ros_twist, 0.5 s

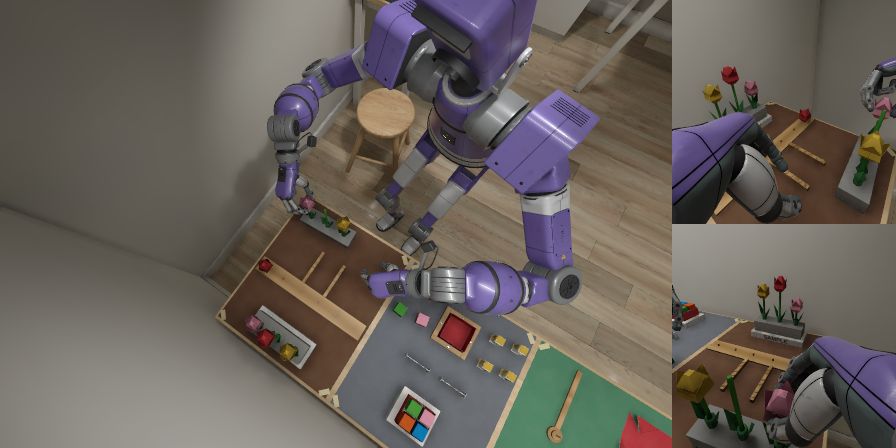R 455 -145 151, -14 49 -86, 96 30 1, 26, tips 15 24 124, 23 65 125, 6 65 126, -10 43 57. L 446 124 167, -18 -47 -87, -93 36 0, 18, tips 15 -24 125, 15 -70 126, 7 -44 75, -10 -41 66. Base. Camera 601 190 998, -19 -26 -95, -74 67 -4

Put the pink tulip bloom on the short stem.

right_twist: {linear: {x: -0.002, y: 0.002, z: -0.061}, angular: {x: -0.03, y: -0.04, z: 0.04}}
right_gripper: {position: 0.011}
right_thumb: {thumb_x: -0.002, thumb_y: -0.001, thumb_z: 0.002}
right_index: {index_x: 0.000, index_y: 0.000, index_z: 0.000}
right_middle: {middle_x: 0.000, middle_y: 0.000, middle_z: 0.000}
right_ring: {ring_x: 0.000, ring_y: 0.000, ring_z: 0.000}
left_twist: {linear: {x: 0.000, y: 0.000, z: 0.000}, angular: {x: 0.00, y: 0.00, z: 0.00}}
left_gripper: {position: 0.018}
left_thumb: {thumb_x: 0.000, thumb_y: 0.000, thumb_z: 0.000}
left_index: {index_x: 0.000, index_y: 0.000, index_z: 0.000}
left_middle: {middle_x: 0.000, middle_y: 0.000, middle_z: 0.000}
left_ring: {ring_x: 0.000, ring_y: 0.000, ring_z: 0.000}
cmd_vel: {linear: {x: 0.000, y: 0.000}, angular: {z: 0.000}}
